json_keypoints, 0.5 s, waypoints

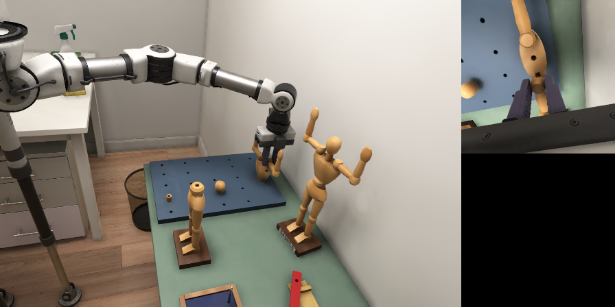R 891 85 873, 0 0 -100, 99 16 0, 21. Base. Camera 600 -674 1457, 17 80 -58, 99 -13 11
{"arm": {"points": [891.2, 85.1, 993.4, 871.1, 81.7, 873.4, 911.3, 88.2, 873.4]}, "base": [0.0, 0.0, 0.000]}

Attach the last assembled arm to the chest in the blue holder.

{"arm": {"points": [890.6, 85.1, 974.1, 880.7, 83.3, 854.1, 900.4, 86.5, 854.1]}}
